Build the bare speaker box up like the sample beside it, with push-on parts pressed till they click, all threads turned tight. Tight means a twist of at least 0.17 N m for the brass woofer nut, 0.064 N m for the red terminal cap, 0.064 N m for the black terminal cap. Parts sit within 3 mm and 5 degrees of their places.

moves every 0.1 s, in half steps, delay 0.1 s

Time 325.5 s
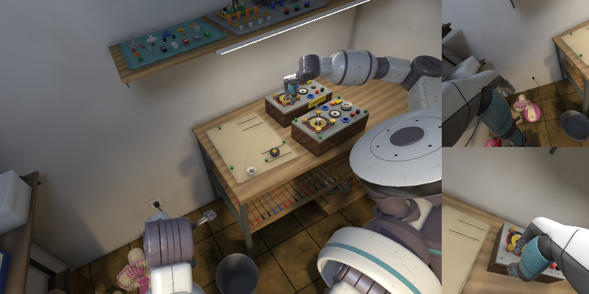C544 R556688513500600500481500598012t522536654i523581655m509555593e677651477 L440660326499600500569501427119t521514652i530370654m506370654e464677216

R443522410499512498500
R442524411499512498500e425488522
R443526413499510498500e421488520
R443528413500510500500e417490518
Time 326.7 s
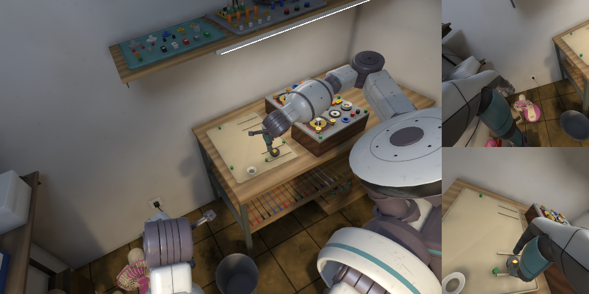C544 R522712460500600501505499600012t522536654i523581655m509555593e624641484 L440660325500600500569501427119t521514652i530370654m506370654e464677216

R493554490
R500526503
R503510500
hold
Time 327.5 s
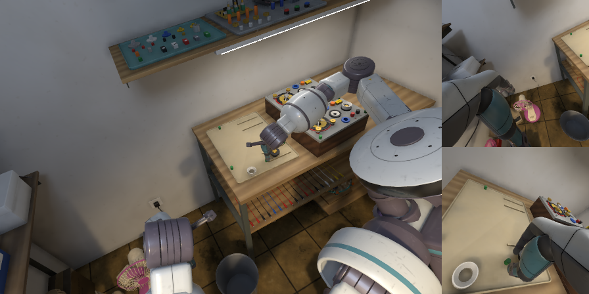C544 R519723457501600499506501600012t522536654i523581655m509555593e617646484 L440660325500600501569501427119t521514652i530370654m506370654e464677216

R497530500e493510500
R500522500
R500512500
hold
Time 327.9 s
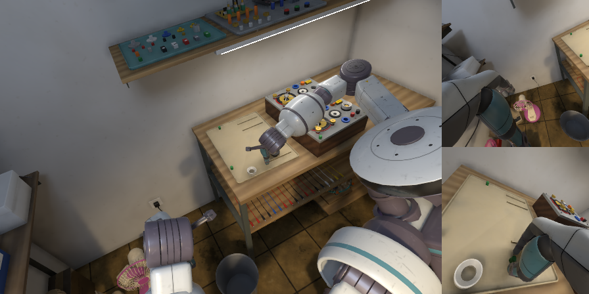C544 R519728457501600499506501600012t522536654i523581655m509555593e615649484 L440660326500600501569501427119t521514652i530370654m506370654e464677216

hold
Rt500502500i501497500
Rt500506500i501494500
hold
Rt500505500i501494500
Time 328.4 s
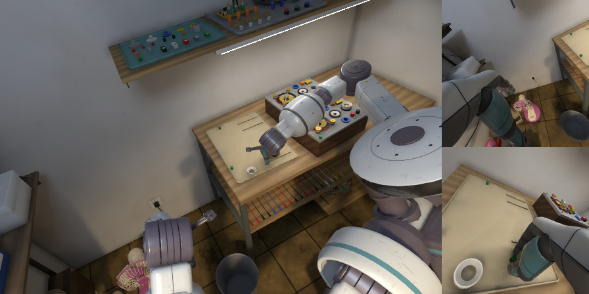C544 R519729457501600499506501600009t522537654i524578655m509555593e615649484 L440660326500600501569501427119t521514652i530370654m506370654e464677216

Rt500505500i501494500
Rt499505500i500494500
Rt500502499i500498499
Rt500506498i500495498m500500497
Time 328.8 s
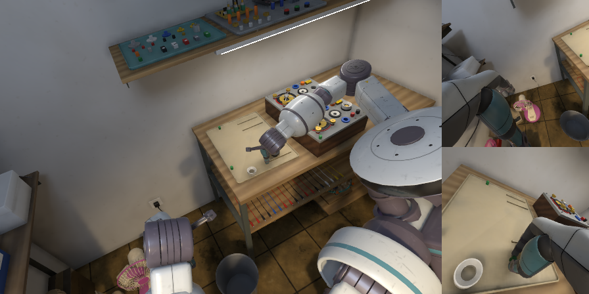C544 R519729457500600499506501600001t522542654i524573656m509555593e615649484 L440660326500600501569501427119t521514652i530370654m506370654e464677216

Rt501507497i501493497m500499496
R500496500
R500488500t501508498i501492498m500500496
R500482500m500500496
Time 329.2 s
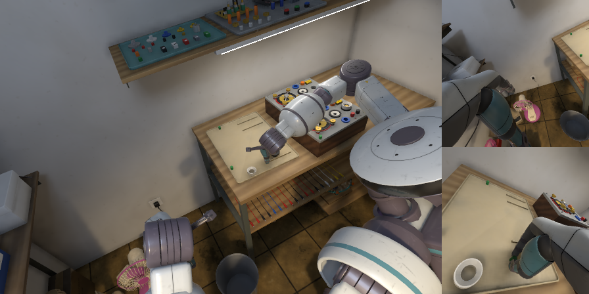C544 R519729457501600499506501600000t521543653i524572655m509554589e615649484 L440660326500600501569501427119t521514652i530370654m506370654e464677216

R500478500m500500496
R500472500m500500496
R500470500
R500480500t501507498m500500496
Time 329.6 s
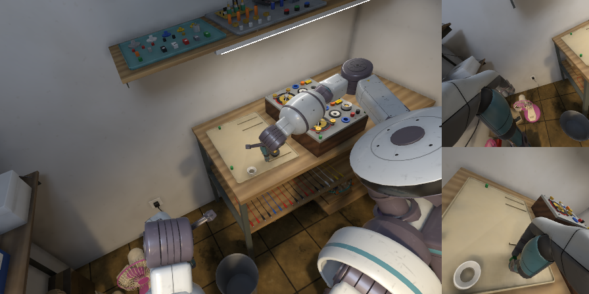C544 R519724457500600499506501600000t521543653i524572655m509554585e616647484 L440660326500600501569501427119t521514652i530370654m506370654e464677216

hold
Rm500500496
hold
R500496500
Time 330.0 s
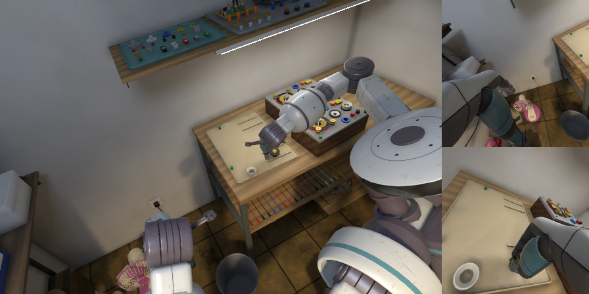C544 R519721457500600499506501600000t521543653i524572655m509554581e616646484 L440660326500600501569501427119t521514652i530370654m506370654e464677216

R506478508m500501499e513482498 Le500498500
R512458521500498500500e532474499
R529444543500496500500e559474500
R541440564500492500500e587482502
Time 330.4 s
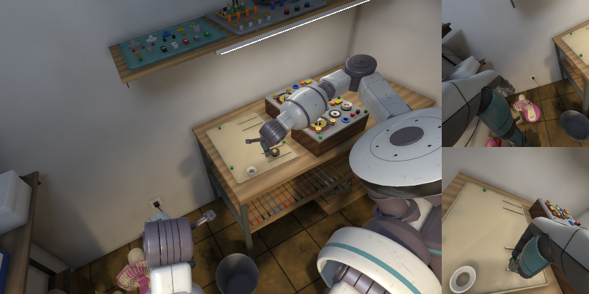C544 R520717459501600499505501600000t521543653i524572655m509555579e619643484 L440661326500600501569501427119t521514652i530370654m506370654e464677216

R550444577500492500500e600486499
R553452580500492500500e598494496
R552458583500490500500e599500493
R553462585501490502500e598502489
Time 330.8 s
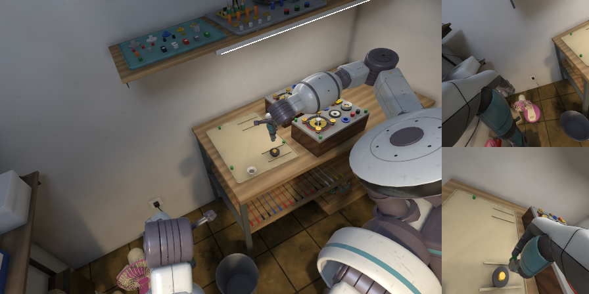C544 R530705474501600499500501600000t521543653i524572655m509555578e638640484 L440660326500600501569501427119t521514652i530370654m506370654e464677216

R556466585501490502500
R556468585500490500500
R555470586500492500500
R556474588503492500500e573512482
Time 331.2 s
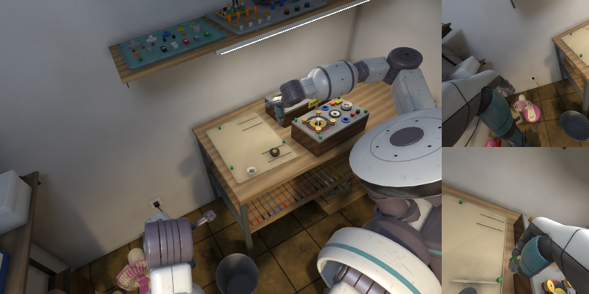C544 R541698492500600499492501600000t521543653i524572655m509555578e658642481 L440660326500600501569501427119t521514652i530370654m506370654e464677216

R556474588503490500500e569508480
R556474588500490500500e560512481
R556478588500490500500e556516482
R556480588501490502500e553516482
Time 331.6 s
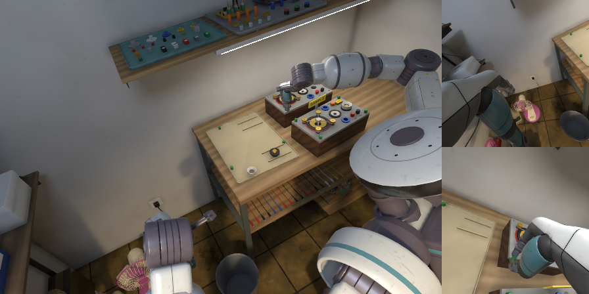C544 R553692511501600499485501599000t521543653i524572655m509555578e672645478 L440660325500600501569501427119t521514652i530370654m506370654e464677216

R556480588501490502500
R558482589503490500500
R557486590502490499500
R557486590501490502500e528508487
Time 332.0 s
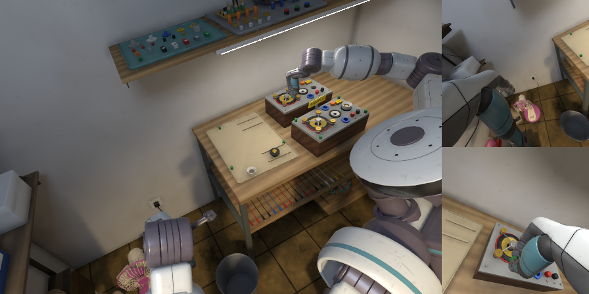C544 R565688530501600499477501597000t521543653i524572655m509555578e682649474 L440660326500600501569501427119t521514652i530370654m506370654e465677216

R557488590501490502500
R558490589501492502500
R557492590503492500500
R557496590502490499500
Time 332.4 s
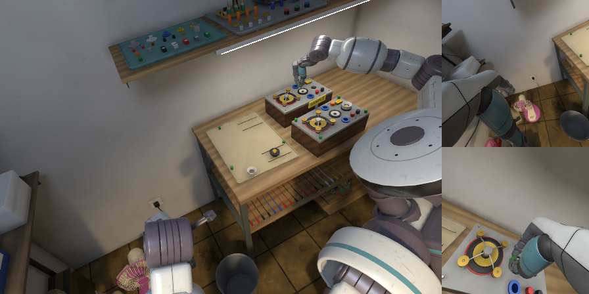C544 R577685549500600499470501596000t521543653i524572655m509555578e686650472 L440660326500600501569501427119t521514652i530370654m506370654e465677216

R557500590500490500500e498500501
R555504591501490502500e497494500
R557510590503490500500
R556518588503490500500
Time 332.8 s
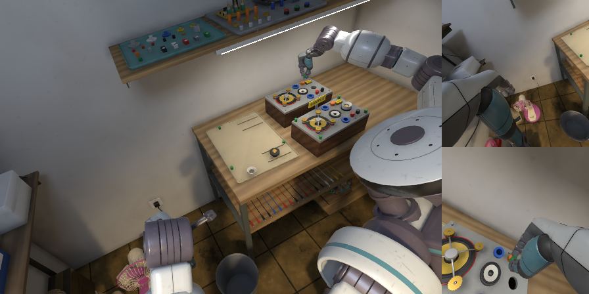C544 R589685569500600499463501593000t521543653i524572655m509555578e686651473 L440660326499600501569501427119t521514652i530370654m506370654e465677216

R548534581503492500500
R542552569502494499500
R526554540502496499500
R509546516
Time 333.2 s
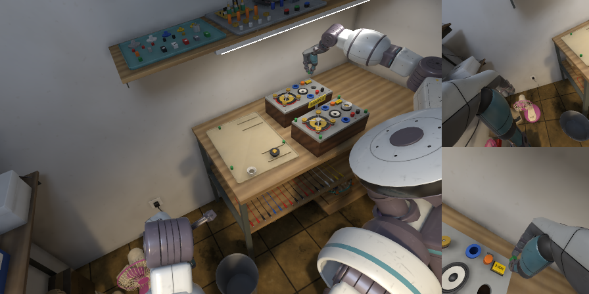C544 R600692586500600499457501590000t521543653i524572655m509555578e682653475 L440660326500600501569501427119t521514652i530370654m506370654e464677216

R501528502
R499510498501500502500
hold
Rt502507498
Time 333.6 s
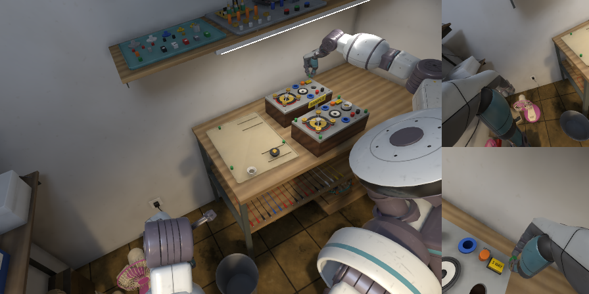C544 R601698588500600500457500590000t521543653i524572655m509555578e682655475 L440660326500600501569501427119t521514652i530370654m506370654e464677216

hold
hold
R501502502
R501504502
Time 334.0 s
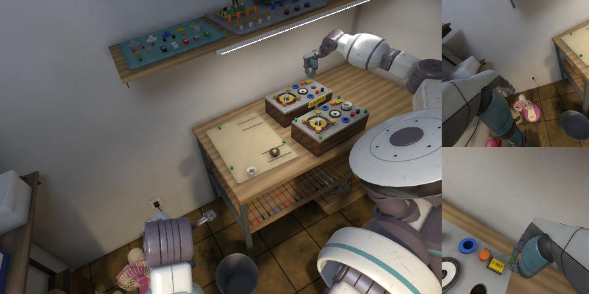C544 R601698588500600500457500590001t522543653i524572655m509555578e683655475 L440660326500600501569501427119t521514652i530370654m506370654e464677216

R500506503
R498504501
R500502500
hold
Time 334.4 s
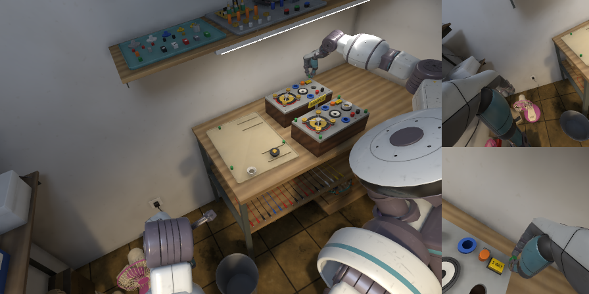C544 R601699588500600500457500590001t522543653i524572655m509555578e682655475 L440660326500600501569501427119t521514652i530370654m506370654e464677216

hold
R500506500t502509498i502490497
R501510502502500499500t502514496i502485495m500500501
R501512502t502515495i503484494
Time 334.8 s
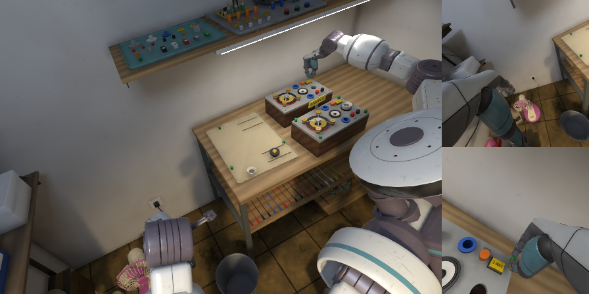C544 R601700588500600500457500590000t522543653i524572655m509555578e682655475 L440660326500600501569501427119t521514652i530370654m506370654e464677216

R500510500t502516495i503484494e504496495
R499512498
R499512498m500500499
R501514502
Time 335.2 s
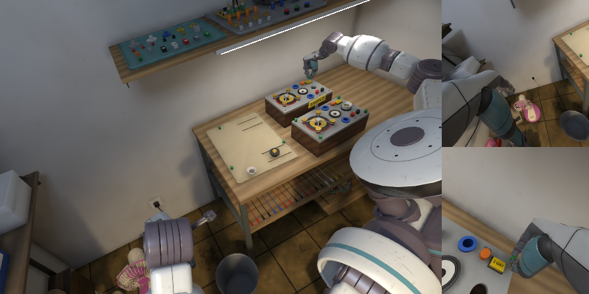C544 R601701588500600501457499590000t522543653i525571655m509555579e683655475 L440660325500600501569501427119t521514652i530370654m506370654e464677216

R505514504
hold
R503512500
R500512500
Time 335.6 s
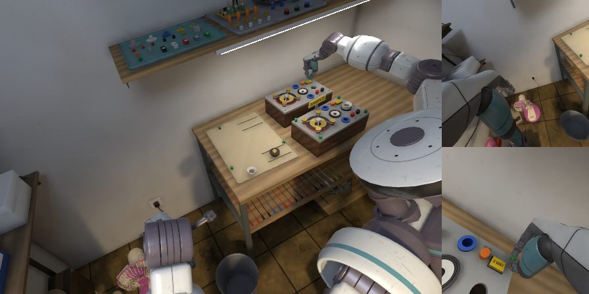C544 R601701588500600501457499590000t522543653i525571655m509555578e683655475 L440660325500600501569501427119t521514652i530370654m506370654e464677216

hold
hold
hold
Rt502508498i501492498
Rt500499500i500499500
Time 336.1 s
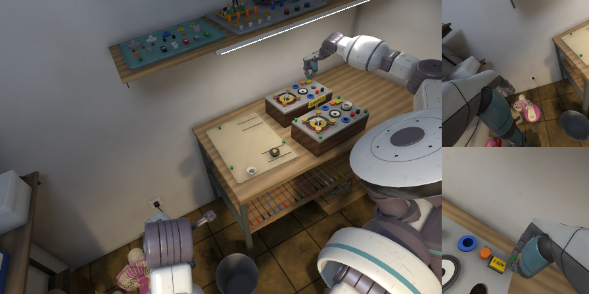C544 R601701588500600501457499590000t521543653i525571655m509555578e683655475 L440660325500600501569501427119t521514652i530370654m506370654e464677216

Ri500501500
Rt500499500
Rt500499500i500501500
Ri500501500
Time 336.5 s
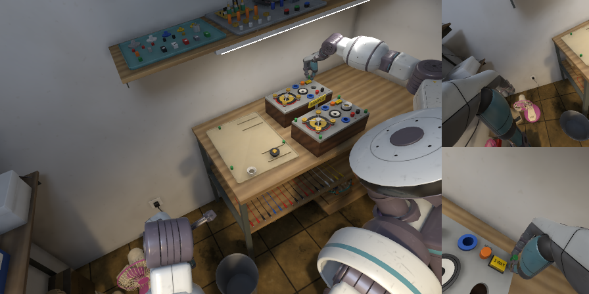C544 R601703588500600501457500590002t521542653i525573655m509555578e683655475 L440660326500600501569501427119t521514652i530370654m506370654e464677216

Rt500495500i499505500m500500501
Rt500493500i498508499m500499507
Rt500495500m500498509
Ri499504500m499499510
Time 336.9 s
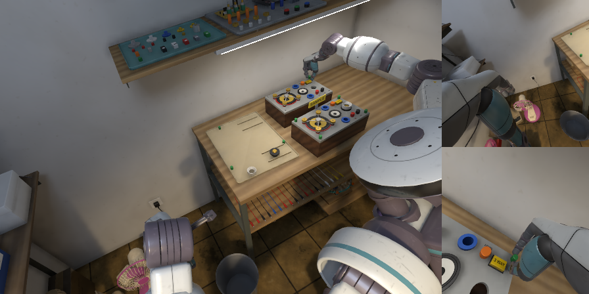C544 R601703588500600501457500590010t521537653i524579655m509554582e683655475 L440660326500600501569501427119t521514652i530370654m506370654e464677216

Rt500499500
Ri500499500m500502504
R500494500i500499500m500500503
R500480500m500500503
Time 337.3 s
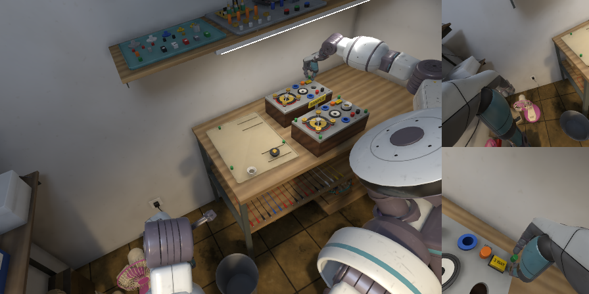C544 R601703588500600500457500590012t521536653i523581655m509554590e683655475 L440660326500600501569501427119t521514652i530370654m506370654e464677216

R500470497505500504500
R501466494513500508500
R501474494513500508500
R500486497508500504500
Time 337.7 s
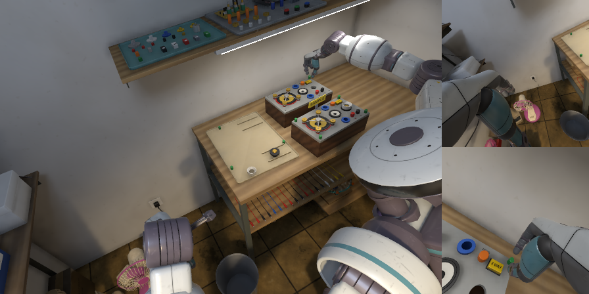C544 R601697588497600506457493590012t521535653i523581655m508554593e686655473 L440660326500600501569501427119t521514652i530370654m506370654e464677216

hold
hold
Rt500503500i500496500
R499500498t500505500i500495500
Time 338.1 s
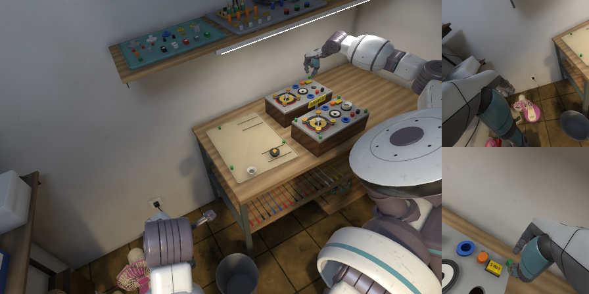C544 R601696588496600508457491590012t521535653i523581655m508554593e688656472 L440660326500600501569501427119t521514652i530370654m506370654e464677216

Ri500495500
Rt500504500i501495500
Rt500504500i501495500
Rt500504500i501495500
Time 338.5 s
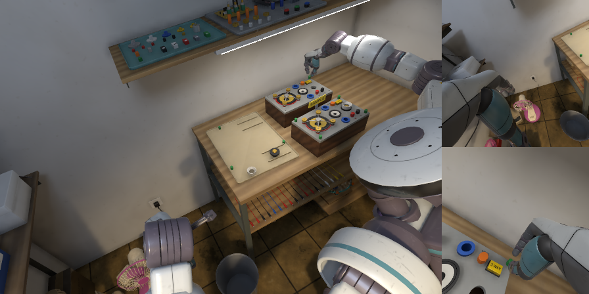C544 R601696588496600508457491590003t521541653i524575655m508554593e688656472 L440660326500600501569501427119t521514652i530370654m506370654e464677216

Rt500504500i500495500
Rt500504500i500495500
Rt500504500i500494500
Rt500504500i501495500
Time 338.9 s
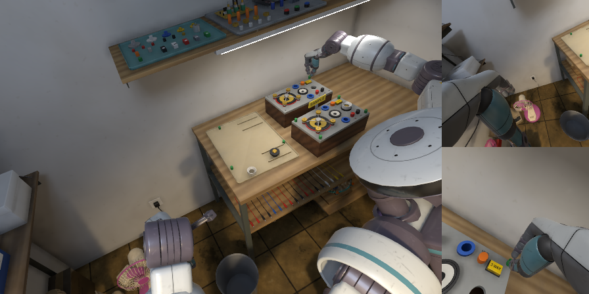C544 R601696588496600508457491590000t521545653i524569655m508554593e688656472 L440660326500600501569501427119t521514652i530370654m506370654e464677216

R500502500t500504500
R500508500t500504500
R501514502t500503499i501495499
R502518503t501512496i502486495m500500497
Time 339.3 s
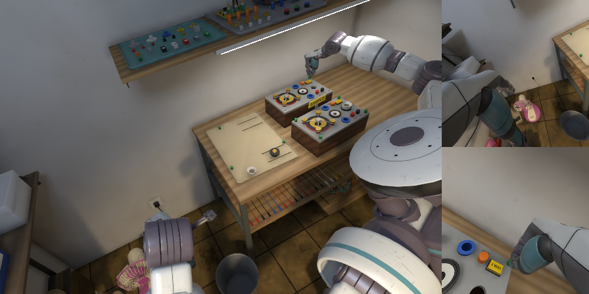C544 R601697588496600508457491590000t522549654i525566656m508554593e688656472 L440660326500600501569501427119t521514652i530370654m506370654e464677216

R502518503t500506498i501493498m500499496
R504522502t501515495i502484494
R505528504t503525490i505474489m500500496
R505536507t504527488i506471486m500500496
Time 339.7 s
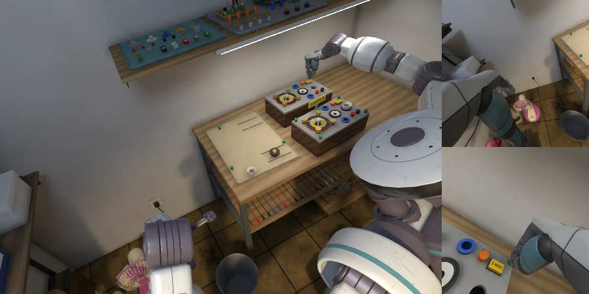C544 R601699588495600509457490590000t521550653i525565655m508553589e688657472 L440660325500600501569501427119t521514652i530370654m506370654e464677216

R506542508t504524490i505474488m500500496
R507548507t504522492i505476490m500500496
R507550507t504526488i505471486m500500496
R507550510i506470486m500500496
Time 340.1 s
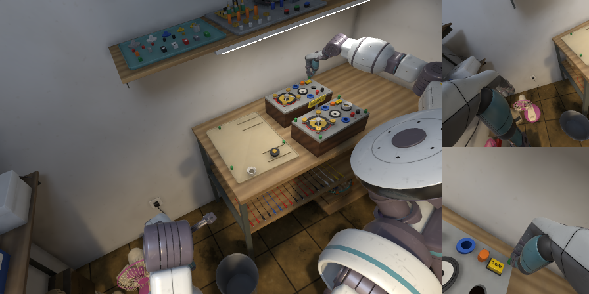C544 R601699588495599510457489590000t520552652i525565655m508554584e688657472 L440660324500600501569501427119t521514652i530370654m506370654e464677216

R507550510m500501497
Rt504526489m500501498
Rm500501498
R503548508
R499542508
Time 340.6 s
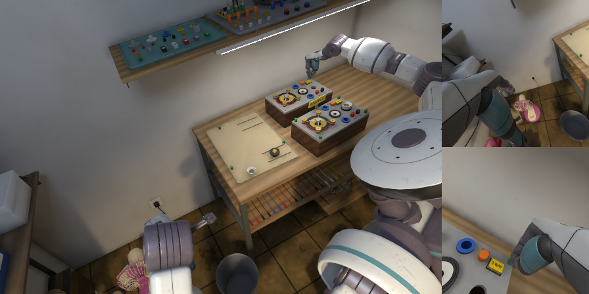C544 R601699588494599510457489590000t520551652i525564655m508555580e688657472 L440660324500600501569501427119t521514652i530370654m506370654e464677216

R498538504
R501538502
R507538500m500501499e508500497
R510538500e509500499
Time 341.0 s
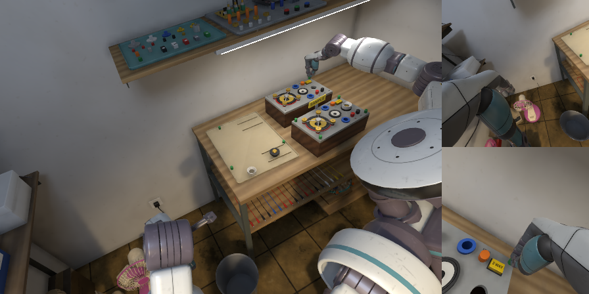C544 R601699588495599509457489590000t520551652i525564655m508555579e688657472 L440660325500600501569501427119t521514652i530370654m506370654e464677216

R512532503e506502498
R516532508e503506500
R514532512e500504503
R509532516e493502505
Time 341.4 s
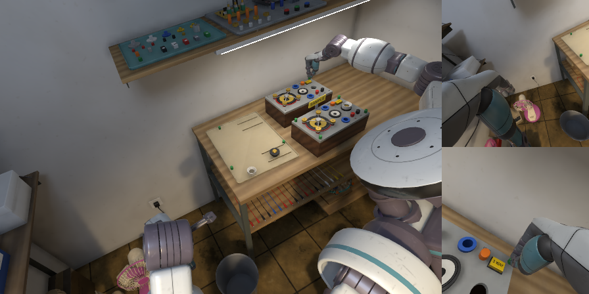C544 R601700588495599509457489589000t520551652i525564655m508556578e689657472 L440661325500600501569501427119t521514652i530370654m506370654e465677216

R504532517
R500532514
R500532510
R501532504
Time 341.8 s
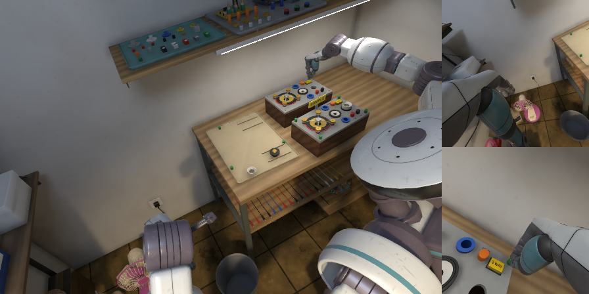C544 R601700589495599509457490590000t520550653i525563655m508556578e687657472 L440660324500600501569501427119t521514652i530370654m506370654e464677216

R504532502
R506532505
R507532507
hold
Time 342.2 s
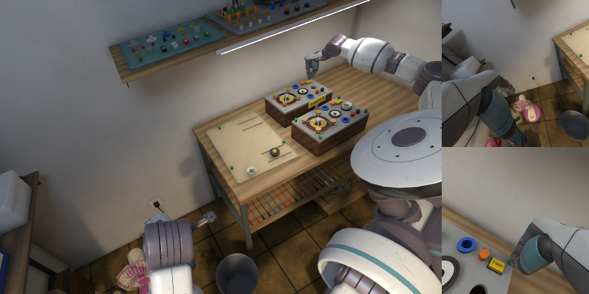C544 R601700588495599509457490590000t520550653i525563655m508556578e688657472 L440660325500600501569501427119t521514652i530370654m506370654e464677216

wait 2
R503520505
R502510503
R500500500
R499486498
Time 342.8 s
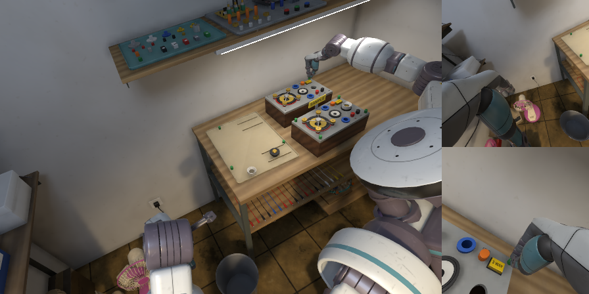C544 R601700588495600508457490590000t520550653i525563655m508556578e688657472 L440660325500600501569501427119t521514652i530370654m506370654e465677216

R499470498
R495456496500498500500i505473487
R476460490500494500500t504518493i503483492m500499504
R454470484499490498500t502499499i500502499m500498509e480484507
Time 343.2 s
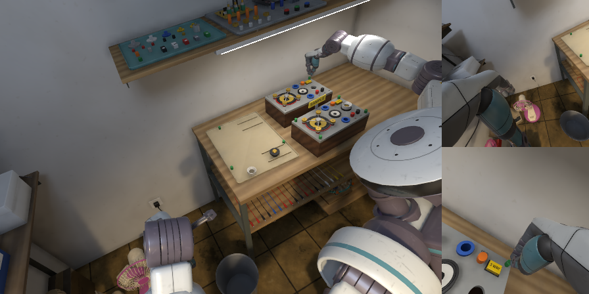C544 R601694588496600508457491590000t520550652i525563655m508556578e688656472 L440660326500600501569501427119t521514652i530370654m506370654e464677216

R429482472499482498500t501487500i498516500m500500510e472482513
R408488465499476498500t501485501i498516500m500501509e466484514
R398494460499474498500m500500507e460486516
R396496459497474500500m500500503
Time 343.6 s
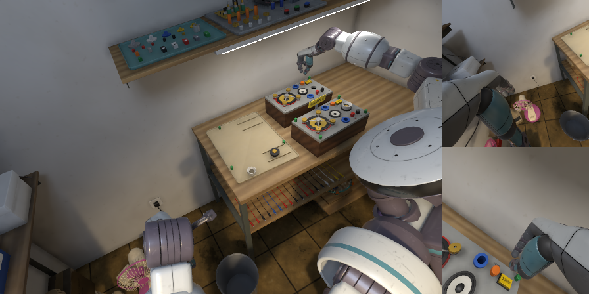C544 R587689582496600507446492584003t521542652i524575654m508555588e682652475 L440660326500600501569501427119t521514652i530370654m506370654e464677216

R399500459497474500500m500500502
R398502460497474500500m500500501
R398504460497474500500e444490518
R396506459499474498500
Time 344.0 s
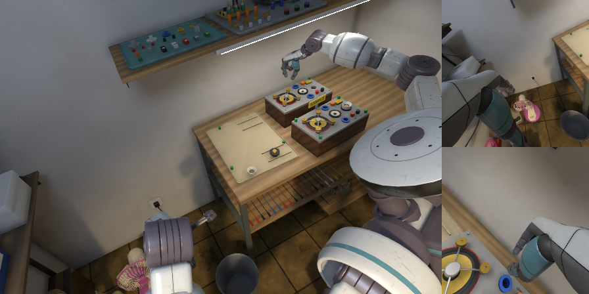C544 R565689573496600505431493572011t521536653i523581655m509555592e672651479 L440660326500600500569501427119t521514652i530370654m506370654e464677216

R398504460500476500500
R396504459498476501500
R399510459497474500500e433498516
R398512460499474498500e424492515
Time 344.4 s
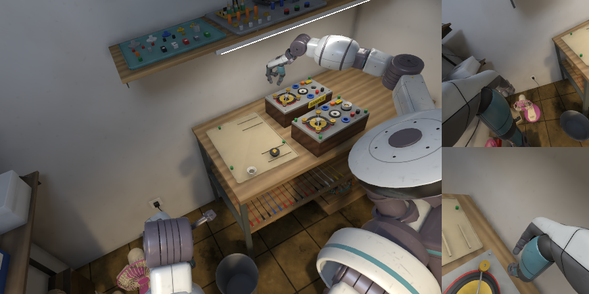C544 R543690564496600503419495558011t521536653i523581655m509554593e659650482 L440660325500600501569501427119t521514652i530370654m506370654e464677216

R396512461499474498500
R396518459499474498500
R398514460500474500500
R400514461500474500500e416504506
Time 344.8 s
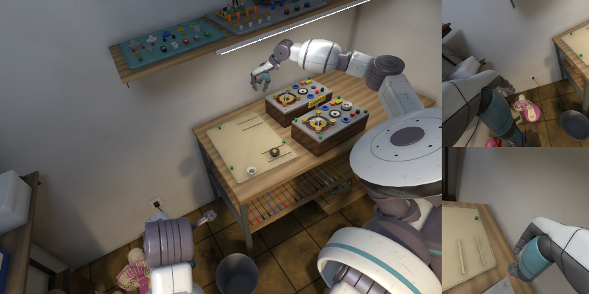C544 R521693556497600501409497541011t521536653i523581655m509554593e642650485 L440660326500600500569501427119t521514652i530370654m506370654e464677216

R399516459499476498500e412504501
R396516459499476498500e407510498
R398524460499474498500e402516494
R399522462500474500500e401516489
